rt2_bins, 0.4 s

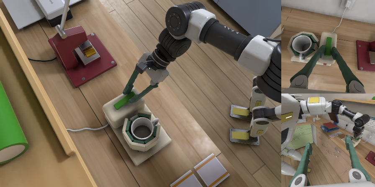R 445 -120 401, -10 95 -29, 95 18 26, 124. L 815 334 157, 47 47 -75, 71 -71 0, 23. Camera 715 630 869, 9 -40 -91, -98 -19 -1

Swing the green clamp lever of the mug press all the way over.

0 128 128 128 128 128 128 0 128 127 122 128 128 128 255
